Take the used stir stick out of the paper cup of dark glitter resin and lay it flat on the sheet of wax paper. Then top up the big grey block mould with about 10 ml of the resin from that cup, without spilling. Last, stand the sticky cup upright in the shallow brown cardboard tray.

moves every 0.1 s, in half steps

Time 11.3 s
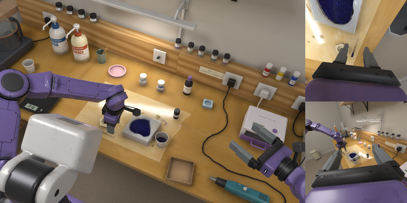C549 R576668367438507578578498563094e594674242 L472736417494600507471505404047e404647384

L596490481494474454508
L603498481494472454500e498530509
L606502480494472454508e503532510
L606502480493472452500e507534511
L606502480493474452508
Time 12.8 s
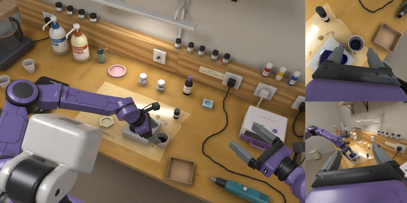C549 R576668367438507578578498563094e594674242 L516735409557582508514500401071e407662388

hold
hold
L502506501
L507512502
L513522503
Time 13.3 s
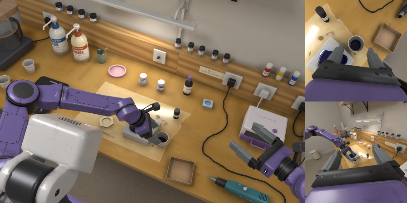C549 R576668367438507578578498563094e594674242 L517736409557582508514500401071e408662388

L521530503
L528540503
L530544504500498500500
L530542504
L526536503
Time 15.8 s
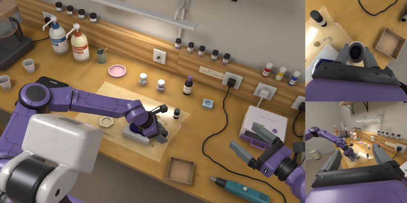C549 R576668367438507578578498563094e594674242 L523739410556582508513500401046e415665389

L442460530500516523500
L420480540499522529500
L405492548499526535500
L396502553498528540500
L396506553499528542500
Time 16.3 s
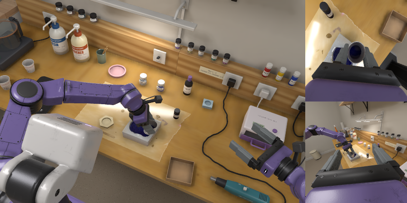C549 R576668367438507578578498563094e594674242 L509734418541591501500502400046e411660388

L407508548501526543500
L422508540502524545500
L446506529504522547500
L464504520506518546500
L482502511507516544500
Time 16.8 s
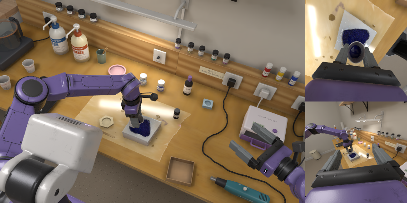C549 R576668367438507578578498563094e594674242 L495736425514599498483500401046e417656387

L489500507507512542500
L495500503507510533500
L497500503504506524500
L499500502504504514500
hold
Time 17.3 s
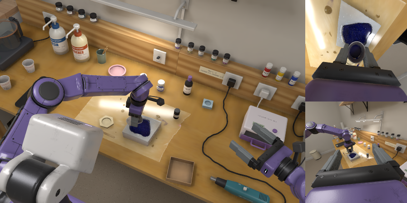C549 R576668367438507578578498563094e594674242 L494736426493600502477500403046e428654385

L500500500
hold
hold
hold
hold
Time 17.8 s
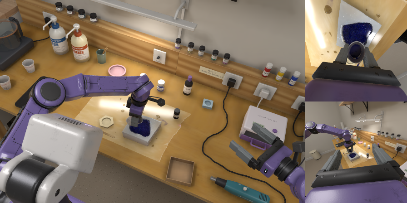C549 R576668367438507578578498563094e594674242 L494736426492600502477500403046e429654385

hold
L500500500501500504500
L500502500503502510500
L500504500505504517500
L499504502507506527500
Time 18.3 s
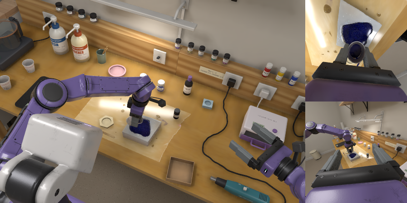C549 R576668367438507578578498563094e594674242 L494736426488599503476500403046e431655385

L499506502509508535500
L501506502511508541500
L501506502511506543500
L502506499513504540500
L502506499512504536500
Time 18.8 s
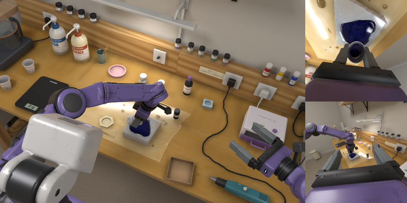C549 R576668367438507578578498563094e594674242 L493737426464593510472500404046e446657379

L502506499511502532500
L502506499510502528500
L502504499508500523500
L502502499505500517500
L502502499504500514500
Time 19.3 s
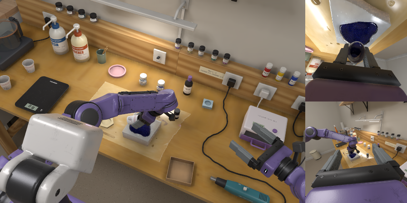C549 R576668367438507578578498563094e594674242 L494738426448584516471500404046e457664374

hold
hold
hold
hold
hold
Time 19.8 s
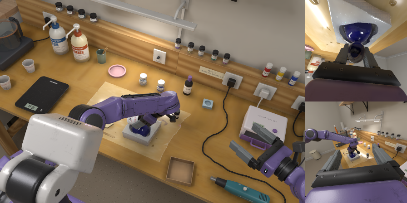C549 R576668367438507578578498563094e594674242 L494739426445582516471500404046e459666372

hold
hold
hold
hold
hold
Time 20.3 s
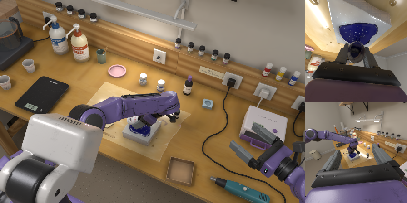C549 R576668367438507578578498563094e594674242 L494739426445582516471500404046e459666372

hold
hold
L500498500499500498500
L498498501498500494500
L498496501496500485500
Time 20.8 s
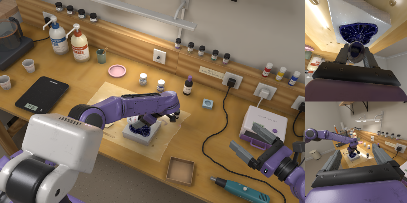C549 R576668367438507578578498563094e594674242 L494739426446583516471500404046e458666372

L496494501493500475500
L496492501491498465500
L496490499489496457500
L498490499487494452500
L499488498487492450500
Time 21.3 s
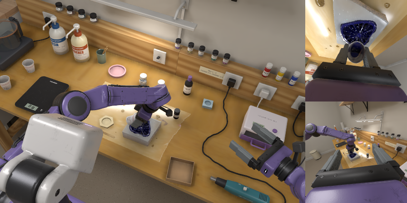C549 R576668367438507578578498563094e594674242 L493738426464593511472500404046e446657379

L501490498486492448500
L501488498486490448500
L501490496486488448500
L501492496489488449500
L503494495489486449500
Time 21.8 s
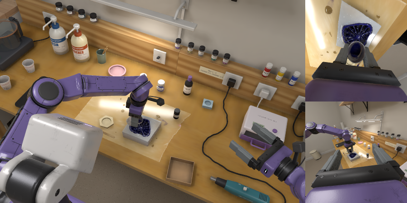C549 R576668367438507578578498563094e593674242 L494736426497600501479500402046e426655386

L503496495490486449500e400518514
L505496497490486449500
L505498497492484448500
L505498497492484448500
L505500497494486448500
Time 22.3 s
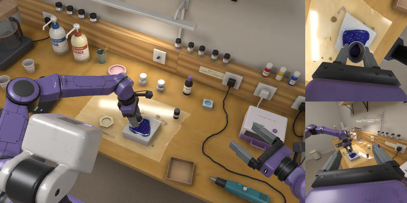C549 R576668367438507578578498563094e594674242 L495735425530595497488500401046e407660388

L505500497495486452500
L503502497497488457500
L503502497498490468500
L504500499498494476500
hold
